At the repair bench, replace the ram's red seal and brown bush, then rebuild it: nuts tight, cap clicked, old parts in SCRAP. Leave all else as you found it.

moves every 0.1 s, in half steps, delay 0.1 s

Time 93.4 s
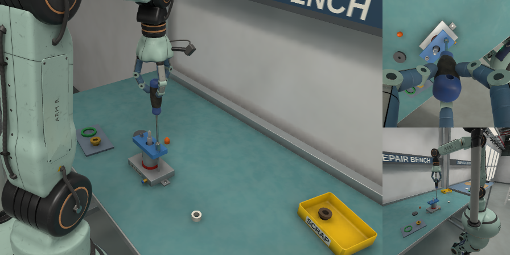C534 R482605449500600501441501420026t500479646i519511646m483510645e449525370

Rt500500499i500501500m499500500
Rt500498500i502501500m498501500
Rt500496500i503502500m497502500
Rt500494500i505503500m494504500
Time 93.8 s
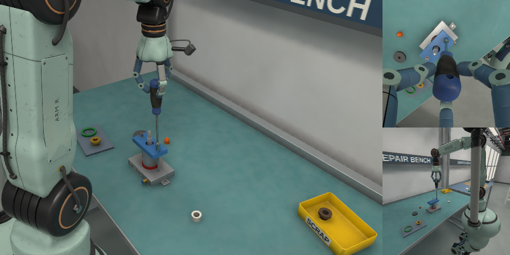C534 R482605449500600501441501419031t500476646i521512646m481511645e449525370

Rt500494500i505503500m494504501
Rt500497501i503502500
hold
hold
R500498500500502500500
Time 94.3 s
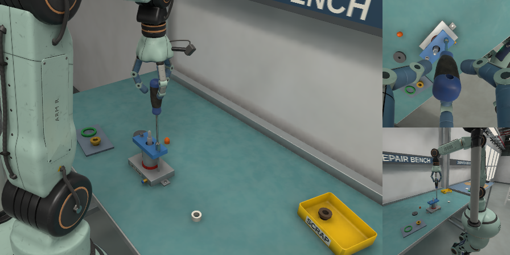C534 R482605449500600501441501419043t500470647i526515646m475515646e449525370

R500498500500534500500
R500500500500576500500
R500500500500602500500
R500500500500610500500
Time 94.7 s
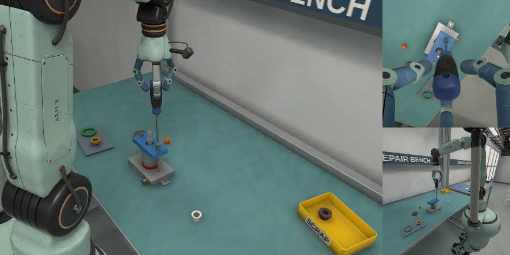C534 R482605449500600501416501447043t500471647i526515646m475515646e449525370

R500500500499612498500
R500500500499610498500
R500500500500610500500
R500500500502612499500
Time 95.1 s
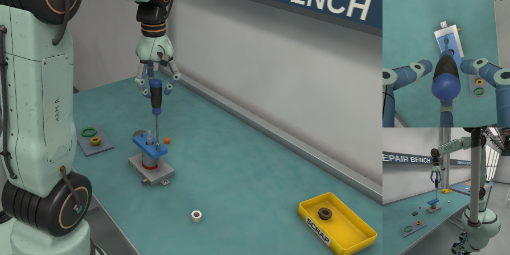C534 R482605449501600500403501526043t500471647i526515646m475515646e449525370

R500500500502612499500
R500500500500612500500
R500500500500612500500
R501500502500610500500
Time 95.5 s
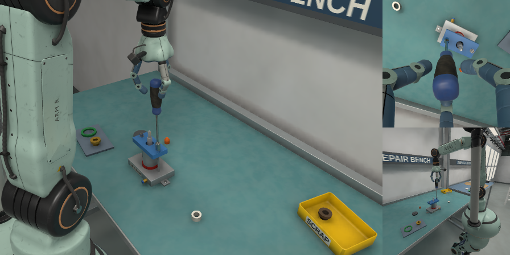C534 R482605449500600500455500589043t500471647i526515646m475515646e449525370

R500500500500610500500
R500500500500612500500
R500500500502612499500
R500500500502610499500
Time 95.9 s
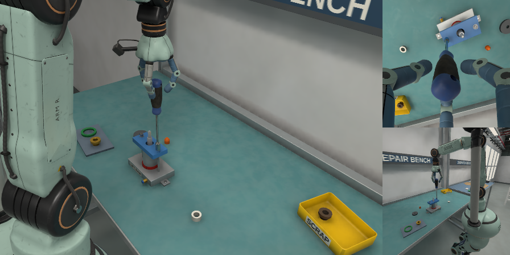C534 R482605449500600500536500593043t500471647i526515646m475515646e449525370

R500500500500610500500
R500500500500612500500
R500500500500612500500
R500500500502612499500
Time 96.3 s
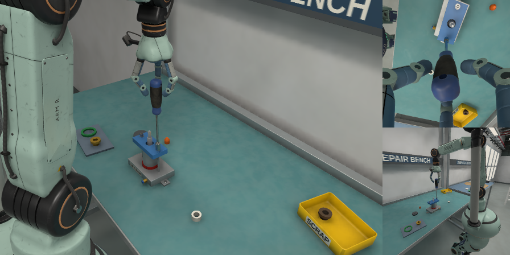C534 R482605449500600500593500537043t500471647i526515646m475515646e449525370

R500500500501610497500
R500500500499610498500
R500500500500612500500
R500500500502610499500
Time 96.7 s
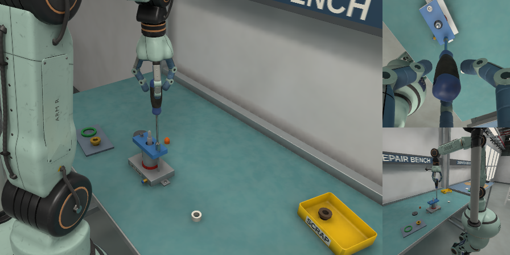C534 R482605449501600500590500456043t500471647i526515646m475515646e449525370

R500500500502578499500
R500500500500532500500
hold
R500500500500500500500
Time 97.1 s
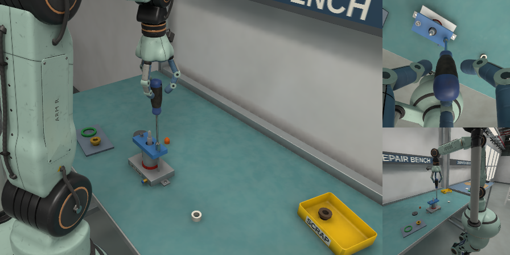C534 R482605449500600500561500421043t500471647i526515646m475515646e449525370

Rt500503500i499499500m501499500
Rt500505500i491495500m508495500
Rt500505500
Rt500505500i496498500m504498500
Rt500505500i497498500m503498500
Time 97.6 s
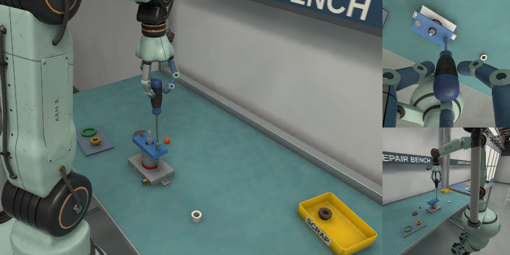C534 R482605449500600500561500421032t500475647i520512647m480512646e449525370

Rt500507497i491495496m508495496
Rt500515492i479488488m520488488
Rt500521489i473484482m527484483
Rt500520490i475485483m525486484
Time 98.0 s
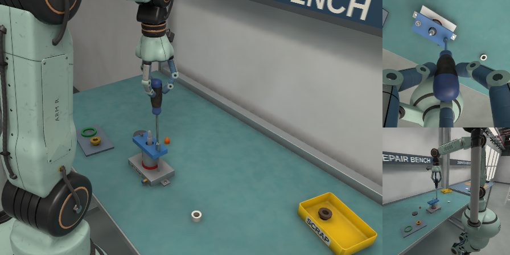C534 R482605449500600500561500421028t500478647i518511646m482511646e449525370

Rt500521489i473484482m527485483
hold
R500498500500468500500
R500498500500422500500i473483481m527486482
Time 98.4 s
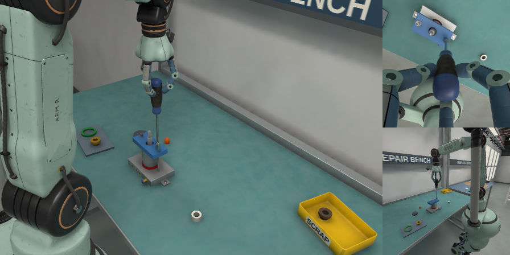C534 R482605449500600500561500421025t500479646i517511646m483510645e449525370

R500500500500394500500
R500500500498390501500
R500498500498390501500
R500500500500388500500
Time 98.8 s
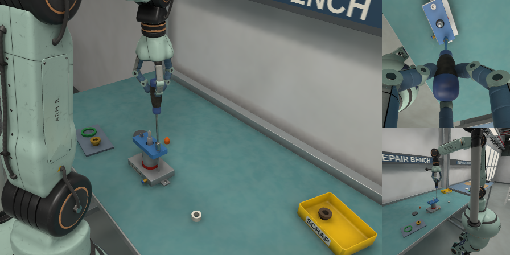C534 R482605449501600500599499488025t500479646i517511646m483510645e449525370

R500500500500388500500
R500498500498388501500
R500500500498390501500
R500500500498390501500
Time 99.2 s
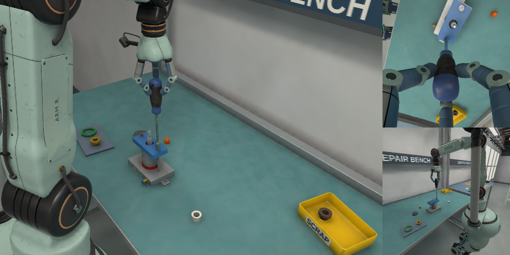C534 R482605449501600500576499565025t500479646i517511646m483510645e449525370

R500500500498388501500
R500500500498388501500
R500500500500390500500t500522489m528486482
R500500500501388502500
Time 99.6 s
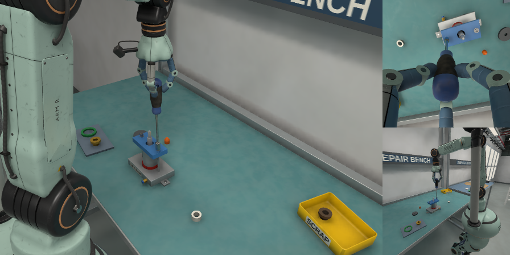C534 R482605449501600500513500599025t500479646i517511645m483510645e449525370

R500500500498388501500
R500500500498390501500
R500500500500390500500
R500500500500388500500
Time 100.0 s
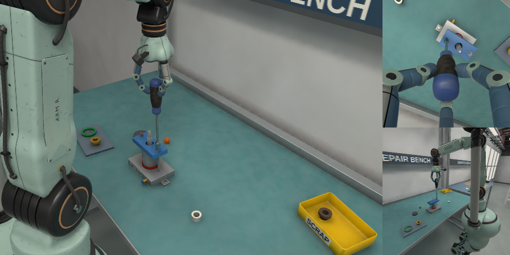C534 R482605449500600500428500570025t500479646i517511645m483510645e449525370

R500498500500388500500
R500498500500388500500
R500500500500388500500
R500500500498390501500t500521489m527487483
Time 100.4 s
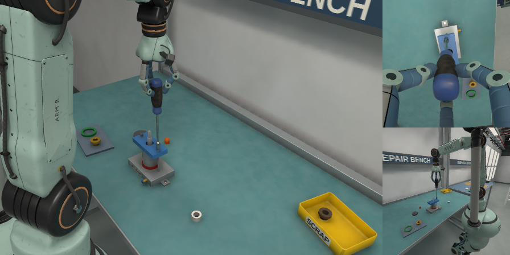C534 R482605449500600501400500504025t500479646i518510645m483510645e449525370

R500500500498390501500
R500500500500390500500
R499500498500422500500
R499498498500466500500
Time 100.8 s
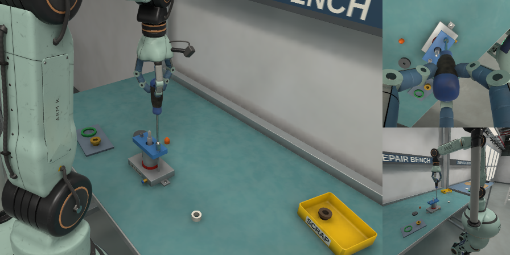C534 R482605449500600500435500424025t500479646i518510646m483510645e449525370

R500498500
hold
hold
R500500500500506500500
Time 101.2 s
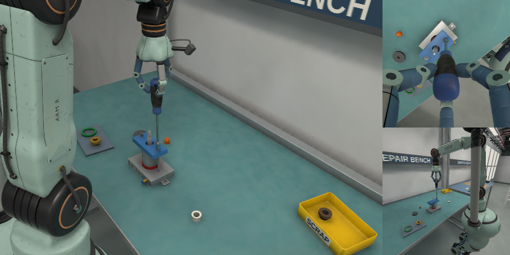C534 R482605449500600500441500419025t500479646i518510646m483510645e449525370

R500498500500514500500
R500488500500512500500
R500474500500506500500
R496462504500524500500
